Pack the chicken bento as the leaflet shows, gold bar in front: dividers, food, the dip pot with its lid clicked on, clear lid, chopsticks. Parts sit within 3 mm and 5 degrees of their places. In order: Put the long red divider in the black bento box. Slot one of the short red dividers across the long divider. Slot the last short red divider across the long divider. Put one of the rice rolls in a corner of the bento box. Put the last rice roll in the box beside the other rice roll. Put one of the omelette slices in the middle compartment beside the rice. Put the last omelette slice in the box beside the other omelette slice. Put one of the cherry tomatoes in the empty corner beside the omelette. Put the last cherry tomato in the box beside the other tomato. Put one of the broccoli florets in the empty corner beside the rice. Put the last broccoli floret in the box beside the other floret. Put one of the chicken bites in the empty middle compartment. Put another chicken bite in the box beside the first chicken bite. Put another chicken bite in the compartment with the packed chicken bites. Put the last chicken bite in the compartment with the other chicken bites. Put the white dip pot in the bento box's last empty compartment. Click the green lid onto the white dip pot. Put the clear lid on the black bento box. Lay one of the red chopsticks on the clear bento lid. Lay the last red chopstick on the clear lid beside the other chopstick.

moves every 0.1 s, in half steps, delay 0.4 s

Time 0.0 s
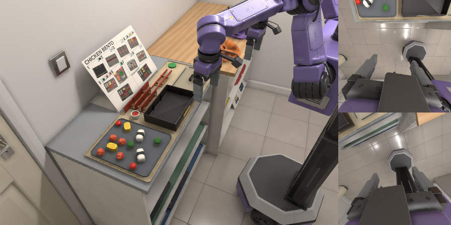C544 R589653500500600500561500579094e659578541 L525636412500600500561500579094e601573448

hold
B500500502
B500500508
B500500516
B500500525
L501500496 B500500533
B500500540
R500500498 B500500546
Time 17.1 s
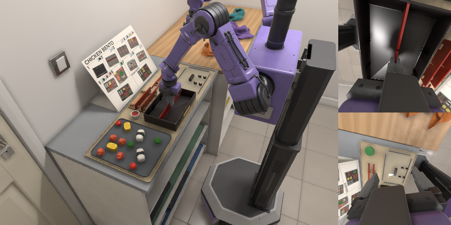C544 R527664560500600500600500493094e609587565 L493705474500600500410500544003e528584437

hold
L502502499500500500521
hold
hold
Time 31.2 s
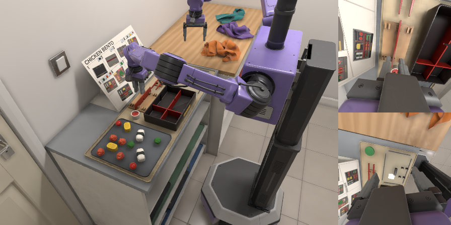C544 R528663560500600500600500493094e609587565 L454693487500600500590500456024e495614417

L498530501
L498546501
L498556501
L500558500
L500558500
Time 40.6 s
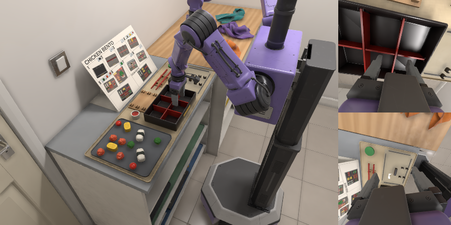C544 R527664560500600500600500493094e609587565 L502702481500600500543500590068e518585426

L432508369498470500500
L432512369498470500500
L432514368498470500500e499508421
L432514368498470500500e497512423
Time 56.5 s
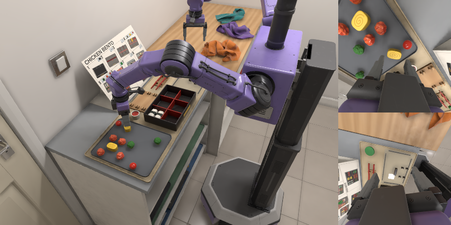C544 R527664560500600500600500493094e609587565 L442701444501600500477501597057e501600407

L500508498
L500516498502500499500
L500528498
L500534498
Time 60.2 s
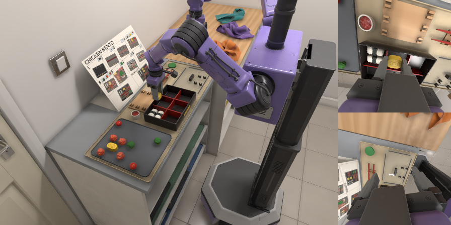C544 R528664560500600500600500493094e609587565 L478695479499600499543501590038e511590420

L502510500500502498500
L502520500
L502538500502502499500
L500550500
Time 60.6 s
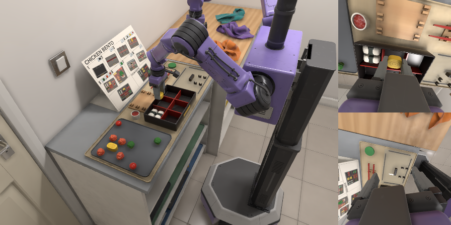C544 R527663560500600500600500493094e609587565 L479695481499600500545501589038e511590421

L500560500
L500562500
L500550500
L500534500
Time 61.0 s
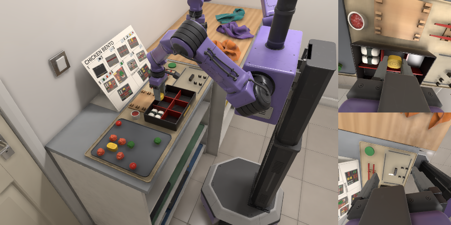C544 R528663560500600500600500493094e609587565 L480698481500600500546500589038e510591422

L500518498
hold
hold
L502500500
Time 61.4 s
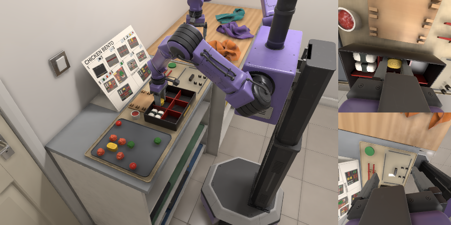C544 R528664560500600500600500493094e609587565 L480707481500600501546499589038e507596425

hold
hold
L500500500500500500512
hold
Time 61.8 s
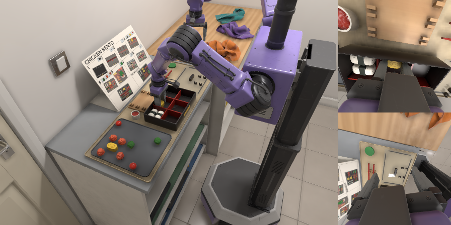C544 R528663560500600500600500493094e609587565 L480710481500600501546499589038e507597426

hold
hold
L500486500
L500460500e507484481
L499428498500506500500e513470466
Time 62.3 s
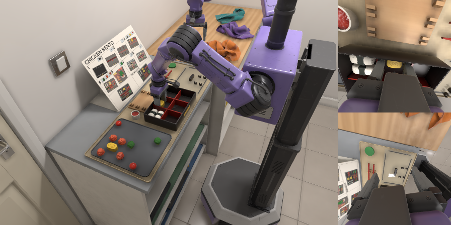C544 R528663560500600500600500493094e609587565 L480710481500600501546499589050e507597426

L496402493500514500500e516462452
L483404477498526500500
L466426454498536500500
L451456434498546500500
L439484421500550500500
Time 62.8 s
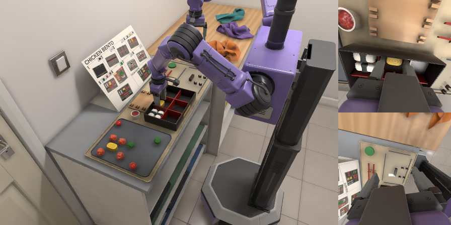C544 R527664560500600500600500493094e609587565 L480705481500600501546499589050e508595424

L437500416500552500500
L435510414500550500500e470534420
L435512414498550500500
L435512414498550500500
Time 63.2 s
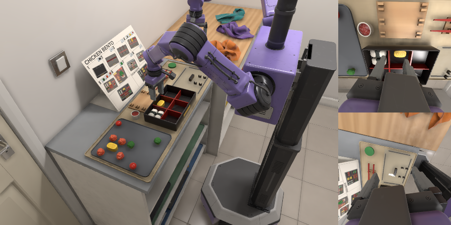C544 R528663560499600500600500493094e609587565 L475692475500600500561500579050e509590413

L433512413500552500500
L435514414500552500500
L435514414500552500500
L435512414500552502500e488544441
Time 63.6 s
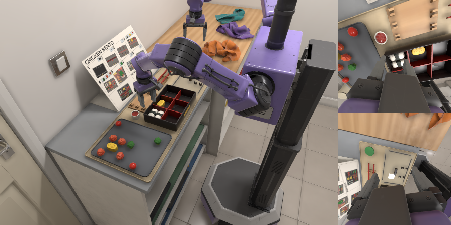C544 R528663560500600500600500493094e609587565 L465692461501600501581499558050e504595400

L435512416500550502500e489546446
L435512416500550502500e492546451
L435514414498552501500e492544459
L435514414498552501500e493544463
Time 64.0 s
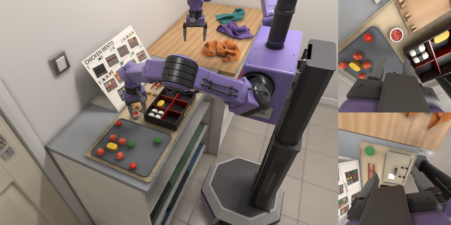C544 R528663560500600500600500493094e609587565 L454694448501600501595499532050e501601390

L437520416500552500500
L437528416500550500500
L443534424500548500500
L451538434500544502500
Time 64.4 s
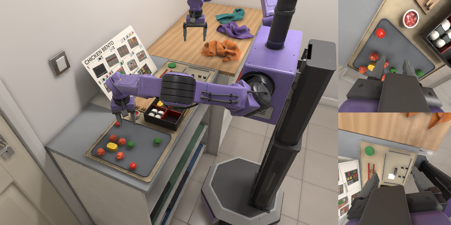C544 R528664560500600500600500493094e609587565 L443696434501600500600499504050e500609381

L465532452500532502500
L480520472500520502500
hold
hold
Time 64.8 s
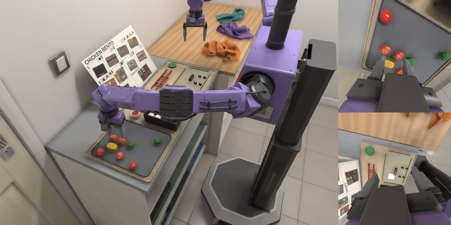C544 R528663560500600500600500493094e609587565 L433700420501600500597499475050e498616377

hold
hold
L498508500500500500506
L496516499
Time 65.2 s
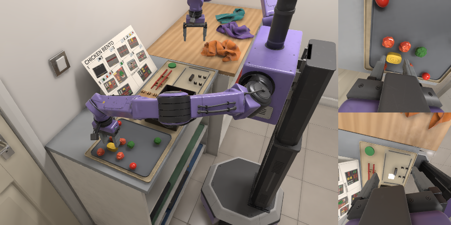C544 R527663560500600500600500493094e609587565 L429704414501600500592499461050e497620376

L496526499
L498532500
L500532500500500502500
L500526500
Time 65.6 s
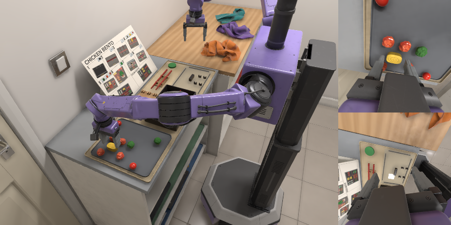C544 R528663560500600500600500493094e609587565 L429705414501600500592499461056e497620376

hold
hold
L500502500
hold
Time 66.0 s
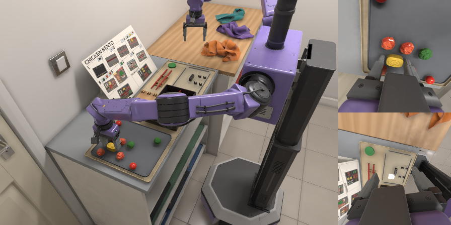C544 R527664560500600500600500493094e609587565 L428710414500600500592500461056e496622378

hold
L500500500500500500480
hold
hold
hold
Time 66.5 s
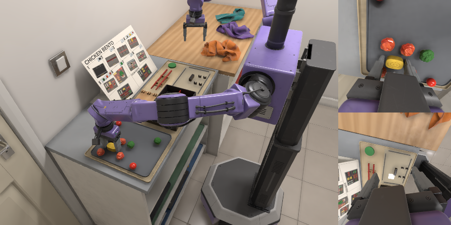C544 R528663560500600500600500493094e609587565 L428711414500600500592500461056e496623378

hold
hold
L500486500
L500460500
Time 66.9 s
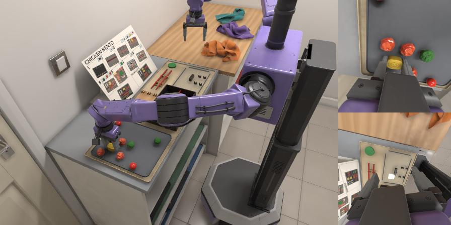C544 R528663560500600500600500493094e609587565 L428711414500600500592500461040e496623378

L505432505500492500500
L514414512500476500500e516464485
L528414528500462500500
L543426544500454500500
L557446560500450498500
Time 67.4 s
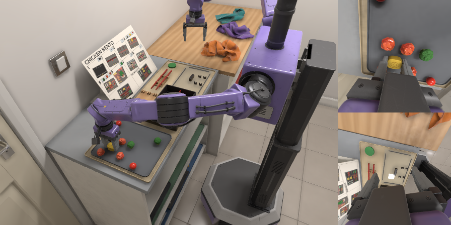C544 R527664560500600500600500493094e609587565 L428709414500600500592500461038e496622377

L567466570500450498500
L572482576500450498500
L575492579500450498500
L575498579500448498500e509462529
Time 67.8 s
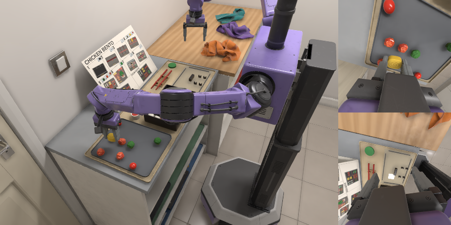C544 R528663560500600500600500493094e609587565 L431696418499600500597501477038e499615375

L575500579500448498500e508462535
L575502579500448500500e506464541
L575502579500450500500
L575502579500450500500
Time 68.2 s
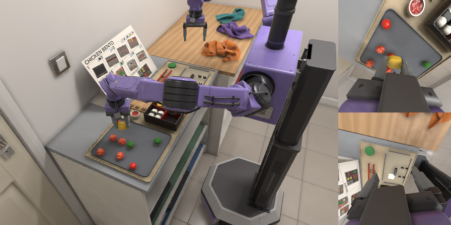C544 R528664560500600500600500493094e609587565 L442692430500600500600500505038e502607378

L575500579500450498500
L576502577500450498500
L576502577502450499500
L576502577502450500500e518466566
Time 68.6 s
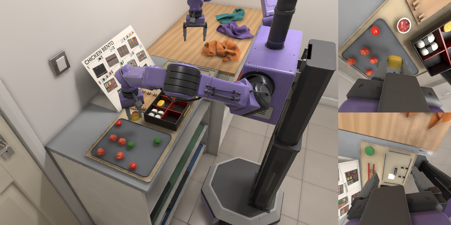C544 R527663560500600500600500493094e609587565 L454692442500600500594500533038e503601384

L575502579500450500500
L575504579500450500500
L573508578500450500500
L568510573502452499500
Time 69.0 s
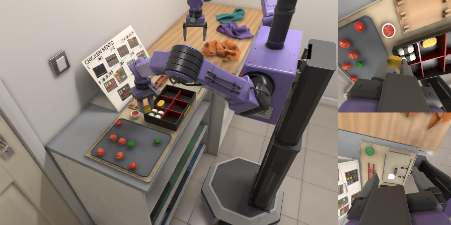C544 R528664560500600500600500493094e609587565 L467692455500600500581500558038e506594395

L563514563502458499500
L546512547502468499500
L526508527
L512504511500492500500
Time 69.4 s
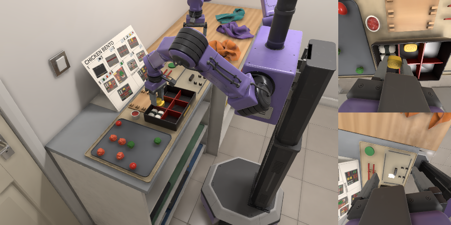C544 R528664560500600500600500493094e609587565 L479693468500600499562501579038e510589407

hold
hold
hold
L500508500e492506498
